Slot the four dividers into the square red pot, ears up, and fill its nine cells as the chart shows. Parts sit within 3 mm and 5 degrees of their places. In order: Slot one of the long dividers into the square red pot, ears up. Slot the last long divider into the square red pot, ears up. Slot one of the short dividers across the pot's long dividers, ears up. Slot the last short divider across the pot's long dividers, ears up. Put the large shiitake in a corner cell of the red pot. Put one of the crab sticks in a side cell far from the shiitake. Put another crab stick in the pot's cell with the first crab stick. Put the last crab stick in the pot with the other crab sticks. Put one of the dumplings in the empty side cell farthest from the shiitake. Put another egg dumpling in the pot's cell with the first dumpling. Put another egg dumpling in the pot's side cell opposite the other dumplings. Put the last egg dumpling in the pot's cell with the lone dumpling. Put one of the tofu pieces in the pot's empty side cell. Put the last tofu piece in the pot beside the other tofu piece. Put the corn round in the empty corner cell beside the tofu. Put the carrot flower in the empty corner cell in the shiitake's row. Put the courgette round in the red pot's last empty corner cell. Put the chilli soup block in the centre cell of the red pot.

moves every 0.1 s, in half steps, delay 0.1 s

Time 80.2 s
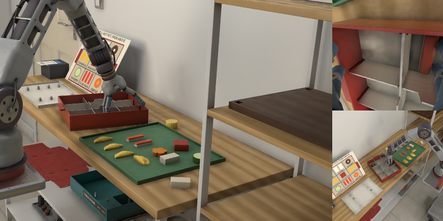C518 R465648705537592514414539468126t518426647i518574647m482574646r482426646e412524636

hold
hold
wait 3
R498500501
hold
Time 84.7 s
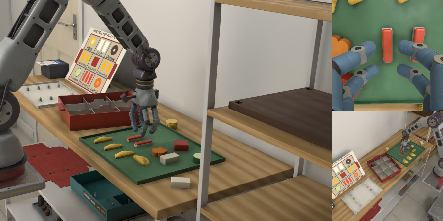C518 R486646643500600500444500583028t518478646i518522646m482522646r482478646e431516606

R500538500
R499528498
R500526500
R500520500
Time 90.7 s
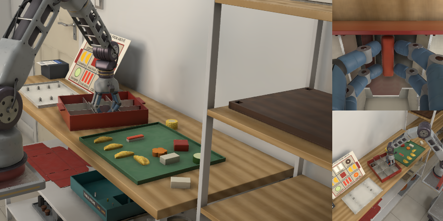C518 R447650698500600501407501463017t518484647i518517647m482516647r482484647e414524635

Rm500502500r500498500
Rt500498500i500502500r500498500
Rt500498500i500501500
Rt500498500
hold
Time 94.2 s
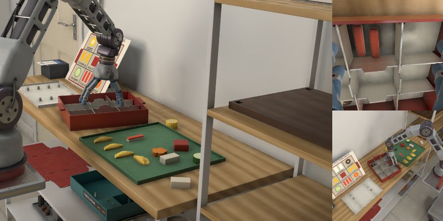C518 R441636697484599494408483464126t518426647i518574647m482574647r482426646e414521631

R476488496490500523500
R476486494490502525500
R478502495491502523500
R483520496492500518500
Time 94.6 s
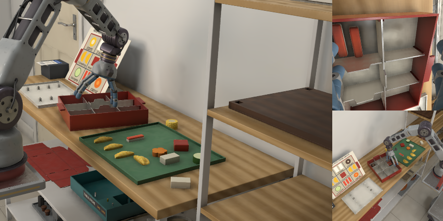C518 R436634695468594488412466466126t518426647i518574647m482574647r482426646e416524634

R489540499
R494552500497500505500
R498548499
R500534500
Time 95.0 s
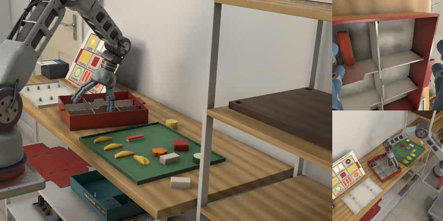C518 R434643695464592485414461467126t518426647i518574647m482574647r482426646e419529638

R495514497
R488506493
R484500488
R484500486
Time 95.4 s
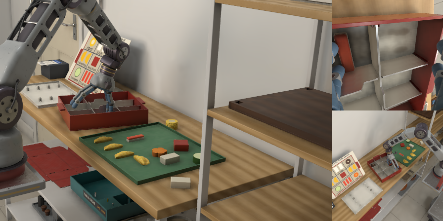C518 R433645694464592486414461467126t518426647i518574647m482574647r482426646e419529638

R484500488500502500500
R482500488
R487500491
hold
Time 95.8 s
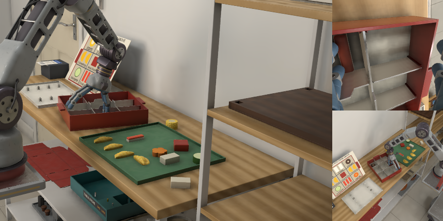C518 R429645691464592486414461468126t518426647i518574647m482574647r482426646e417527637

hold
R498500499
R497500497
hold
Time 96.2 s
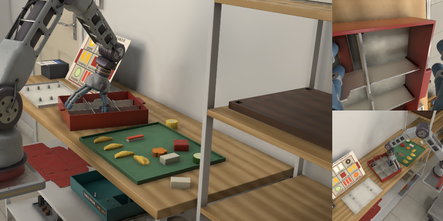C518 R429645691464592486414461468126t518426647i518574647m482574647r482426646e417526636

R500498500
R500490500
R502478501
R502460501
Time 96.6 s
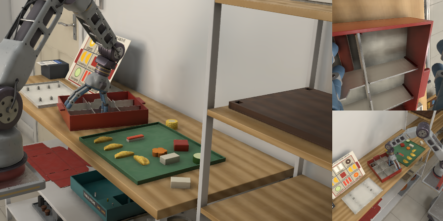C518 R429643691464592486414461468126t518426647i518574647m482574647r482426646e416526636

R502448501
R500448500
R500460500
R500478500
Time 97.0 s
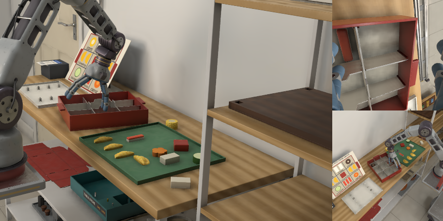C518 R429634691464592486414461468126t518426647i518574647m482574647r482426646e414522632

hold
hold
hold
R513502488496510499500t500504500i500496500m500496500r500504500
R529504476489522497500t500507500i500493500m500493500r500508500
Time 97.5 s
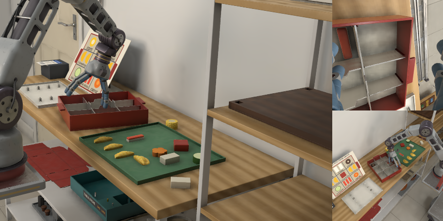C518 R429633691464592486414461468126t518426647i518573647m482574647r482426646e414522631

R553506457480538493500t500509500i500491500m500491500r500510500
R568508443472550489500t500510500i500490500m500490500r500510500
R579508432468558488500t500509500i500490500m500490500r500510500
R583508429466562488500t500507500i500490500m500489500r500510500
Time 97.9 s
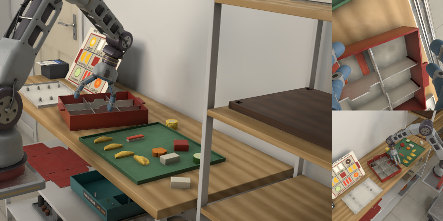C518 R441634682464592483407464500107t518438647i518561647m482562647r482439647e420522628

R587508430464564487500t500505500i500489500m500489500r500511500
R587508430464564487500t500505500i500489500m500489500r500511500
R585510430464562487500t500506500i500489500m500489500r500511500
R583510429466562488500t500507500i500489500m500489500r500511500
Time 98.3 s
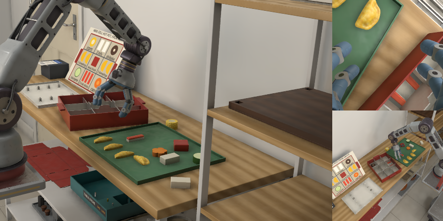C518 R456635669463590477413475543089t518445647i518550647m482550647r482450647e428524625

R578508434468558488500t500508500i500489500m500489500r500511500
R568508443470550489500t500509500i500489500m500489500r500512500
R550506460480534493500t500509500i500488500m500488500r500512500
R529504476488520495500t500508500i500488500m500488500r500512500
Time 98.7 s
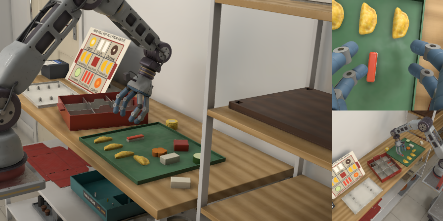C518 R473637654459587473439497579063t518457647i518535647m482535647r482466647e439529621

R512500489495510497500t500509500i500489500m500489500r500505500
Rt500510500i500495500m500495500r500505500
Rt500511500i500497500m500497500r500504500
Rt500506500
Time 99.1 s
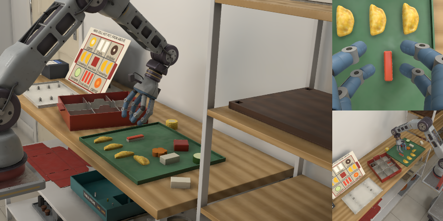C518 R475637652458587473445500583040t518468647i518524647m482524647r482474647e440530620

Rt500506500
R500510500t500504499i500495499m500495499r500504499
R500526500t500509497i500488496m500488496r500512496
R500542500498498501500t500502500i500501500m500500499r500499500
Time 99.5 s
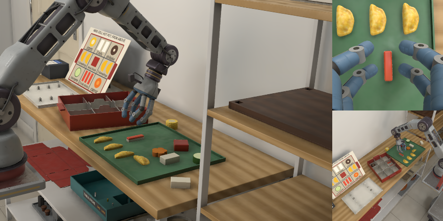C518 R475638652459587473445500583031t518475647i518522647m482523647r482478647e440530620

R500550500i500504501m500504501r500496501
R500546500
R499538498t500499500
R500528500
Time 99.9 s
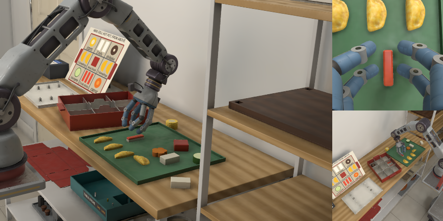C518 R475648652459586471444501583028t518477647i518522647m482522646r482478646e444535623

R500526500
R500520500
hold
hold
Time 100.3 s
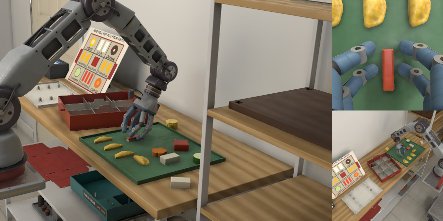C518 R475652652459586471444501583029t518477647i518522647m482522647r482478646e445537624

hold
Rt500503500i500497500m500497500r500503500
R500498500t500505500i500495500m500495500r500504500
Rt500505500i500495500m500495500r500505500
Rt500505500i500495500m500495500r500504500
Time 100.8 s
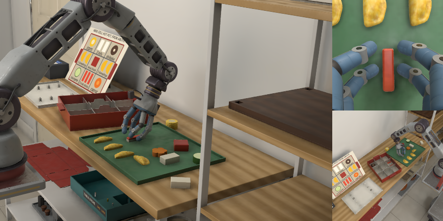C518 R475652652459586471444501583022t518481647i518519647m482519647r482480646e445537624

Rt500505500i500495500m500495500r500504500
Rr500505500
Rt500501499i500498499m500497499r500502499
Ri500499499m500498499r500502499
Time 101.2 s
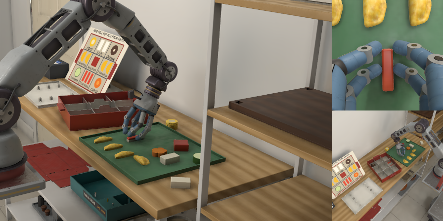C518 R475652652459586471444501583011t518486646i518513646m482515647r482484646e445537624

hold
R500498500
R500490500
R500476500
R499448502
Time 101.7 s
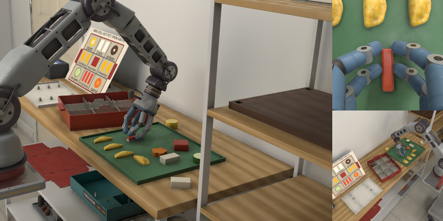C518 R475651652459586471444501583011t518486646i518513646m482515647r482484646e445536624

R498428507500496500500
R486430524500480500500
R473450546500460500500
R456472569500440500500
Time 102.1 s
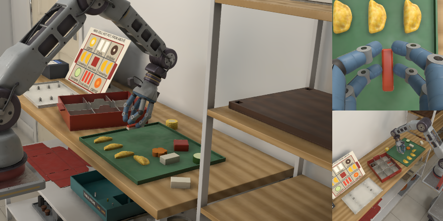C518 R474639654460587470440500580011t518486646i518513646m482515647r482484646e440531623

R449490581500428500500
R444500587500424500500
R444500587500422500500
R444500587500422500500
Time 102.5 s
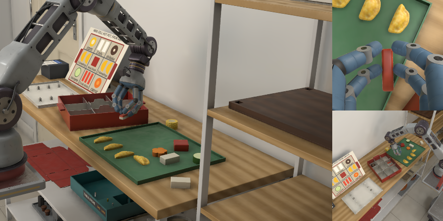C518 R465636669478587455410501545011t518486646i518513646m482515647r482484646e429531634

R444500587500424500500
R445500584500426500500
R448500578500430500500
R459502558500446500500
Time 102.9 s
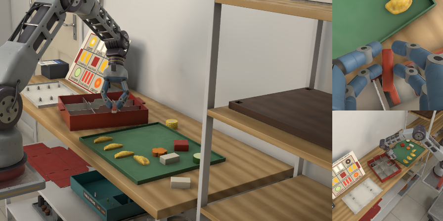C518 R455636686504587450400500492012t518486646i518513646m482515647r482484646e416533644

R475500538500464500500
R490500517
hold
hold
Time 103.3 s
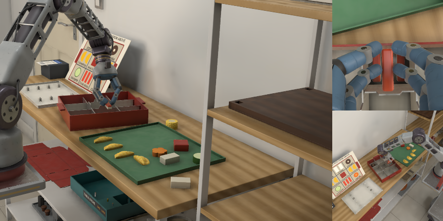C518 R449636695518586453406500465012t518486646i518513646m482515647r482484646e409534648

hold
R498518501
R498536501
R498552501
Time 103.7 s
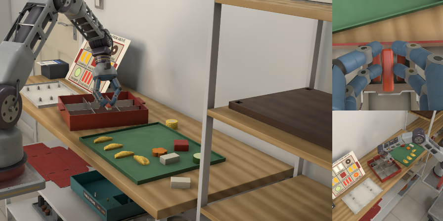C518 R449639695518587453406500465012t518486646i518513646m482515647r482484646e410535649

R500552500
R500546500
R500532500
R500516500
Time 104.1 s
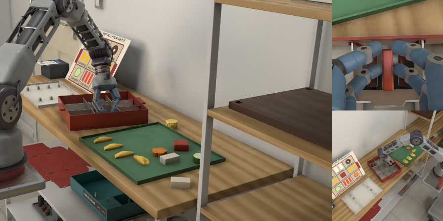C518 R449648695518586453406500465012t518486646i518513646m482515647r482484646e411539652

hold
hold
R500500500
Rt500499501i500502501m500500499r500501500
Rt500497501i500504501m500502500r500499500
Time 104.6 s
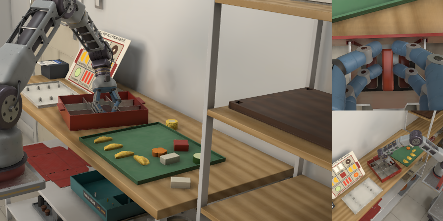C518 R449649695518587453406500465012t518486646i518513646m482515647r482484646e411540652

Rt500496501i500506501m500504500r500497500
Rt500496500
hold
R500496500
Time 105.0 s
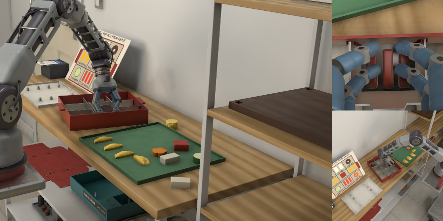C518 R449649695518587453406500465022t518481646i518519647m482519646r482481646e411540652

R500476500
R500452500
R500440500
R500448500
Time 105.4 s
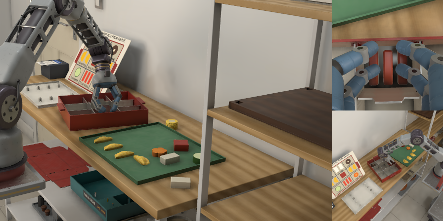C518 R449641695518587453406501465023t518481646i518519647m482519646r482481646e410536649

R500468500
R500488500
hold
hold
R504500483504512499500t500496500i500504500m500504500r500496500
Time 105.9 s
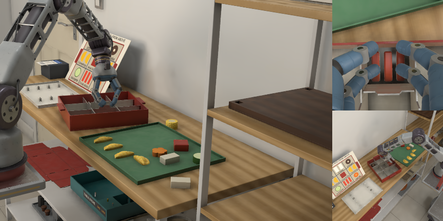C518 R449637695518587453406500465023t518481646i518519647m482519646r482481646e409534648

R506500461510524497500t500493500i500507500m500507500r500492500
R515500430519542493500t500493500i500507500m500507500
R518502409523556492500m500505500
R521502391527566493500
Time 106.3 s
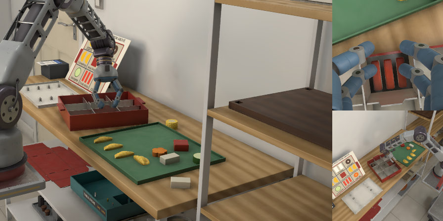C518 R450638685511590458401506485036t518474646i518526647m482526647r482474646e412526638

R520502387529568492500
R520502385529568491500
R520502385529568491500
R520504385527570491500
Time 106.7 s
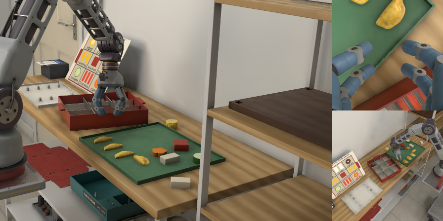C518 R454638663501597474406510534038t518473646i518527647m482527647r482473646e414514618

R518502388527568491500
R516504395525564492500
R515502405523556492500
R512502433517540495500
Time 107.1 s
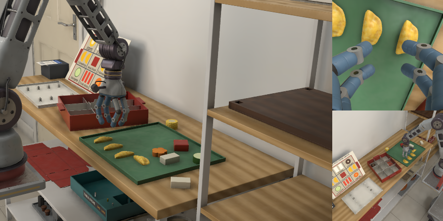C518 R458639642499600493432504573038t518473646i518527647m482527647r482473646e412506601

R506500461510524497500
R502500485504510499500
hold
R500500500
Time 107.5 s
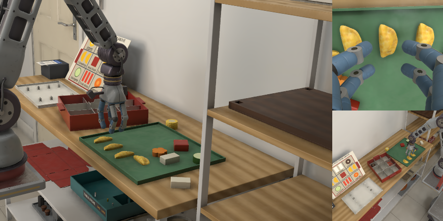C518 R459639635500600500445500583038t518473646i518527647m482527647r482473646e411505596

hold
hold
R500522500
R502542499
R502554499
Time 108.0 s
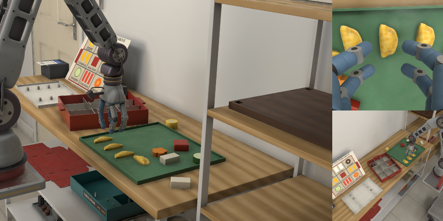C518 R459640635500600500444500583038t518473646i518527647m482527647r482473646e412505597

R502550499
R500544500
R499534498
R499528498
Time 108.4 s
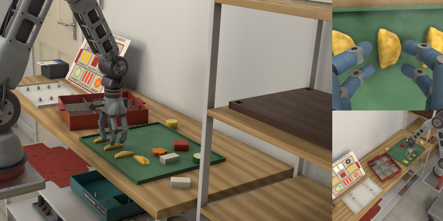C518 R460651634500600500444500583038t518473646i518527647m482527647r482473646e419509602

R500526500
R500518500
hold
R500502500
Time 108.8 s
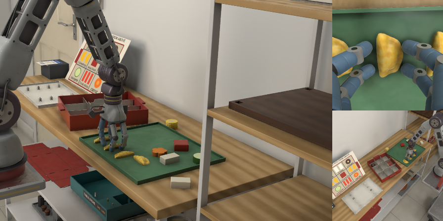C518 R460656634500600500444500583038t518473646i518527647m482527646r482473646e422511605

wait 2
R500504500t500503500i500497500m500497500r500503500
Rt500506500i500493500m500493500r500507500
Rt500509500i500490500m500490500r500510500
Rt500510500i500489500m500489500r500511500
